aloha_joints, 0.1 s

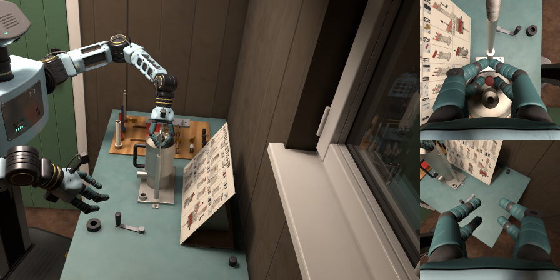R joints 83 74 -57 98 -70 75 -114, 534 -291 1147, 46 54 -71, 76 -64 0, 28, tips 19 -22 131, 19 22 131, -19 22 131, -19 -23 131. L joints 112 50 -111 91 -57 62 -130, 546 157 1024, 15 -48 -86, -95 -30 0, 0, tips 19 4 131, 19 -9 130, -19 -15 131, -19 14 130. Torso joints 676. Base. Camera 918 -950 1870, -14 81 -57, 96 26 13
[1.962, 0.875, -1.943, 1.596, -0.994, 1.076, -2.265, 0.00, 0.019, 0.004, 0.131, 0.019, -0.009, 0.130, -0.019, -0.015, 0.131, -0.019, 0.014, 0.130, 1.457, 1.287, -1.000, 1.706, -1.217, 1.314, -1.990, 0.25, 0.019, -0.022, 0.131, 0.019, 0.022, 0.131, -0.019, 0.022, 0.131, -0.019, -0.023, 0.131, 0.676, 0.000, 0.000, 0.000]

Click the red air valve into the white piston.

[1.960, 0.875, -1.943, 1.595, -0.994, 1.074, -2.266, 0.00, 0.019, 0.002, 0.130, 0.019, -0.004, 0.129, -0.019, 0.002, 0.124, -0.019, -0.004, 0.123, 1.457, 1.287, -1.000, 1.706, -1.218, 1.314, -1.990, 0.26, 0.019, -0.022, 0.131, 0.019, 0.022, 0.131, -0.019, 0.023, 0.131, -0.019, -0.023, 0.131, 0.676, 0.000, 0.000, 0.000]
